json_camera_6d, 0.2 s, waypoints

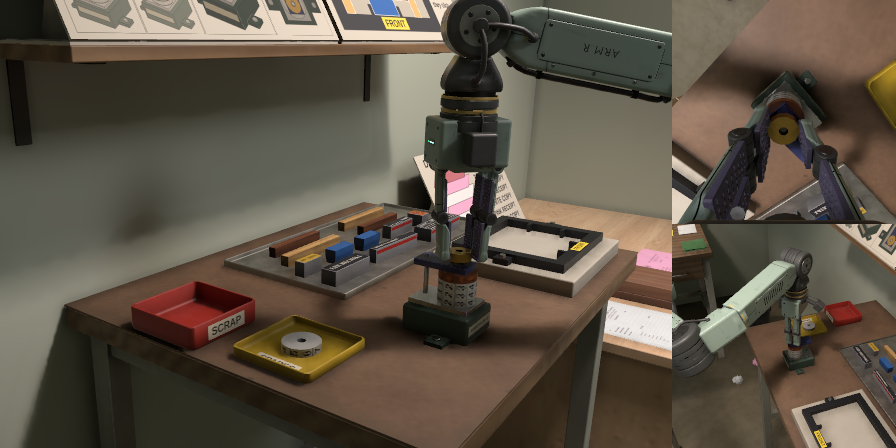R 146 22 790, -2 96 27, -98 5 -21, 27. Camera 348, 1 -96 -27
{"arm": {"position": [0.146, 0.022, 0.790], "rotation": [0.218, 0.272, -0.937, -0.976, 0.046, -0.213], "gripper": 0.027}}

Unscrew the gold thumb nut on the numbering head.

{"arm": {"position": [0.147, 0.023, 0.790], "rotation": [0.900, 0.133, -0.416, -0.436, 0.240, -0.867], "gripper": 0.000}}
